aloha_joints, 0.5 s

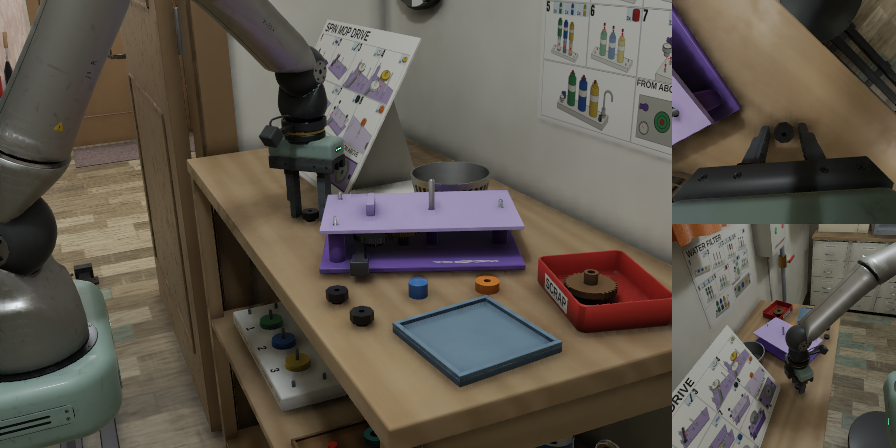R joints 20 24 44 114 -22 50 -7, 472 126 816, 0 0 -100, -68 74 0, 40. Torso joints 355. Base. Camera 128 -935 1214, 32 88 -35, 93 -36 -5
[0.357, 0.422, 0.775, 1.985, -0.378, 0.878, -0.123, 0.37, 0.355, 0.000, 0.000, 0.000]

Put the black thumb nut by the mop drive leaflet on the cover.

[0.367, 0.411, 0.784, 1.979, -0.367, 0.893, -0.142, 0.00, 0.355, 0.000, 0.000, 0.000]
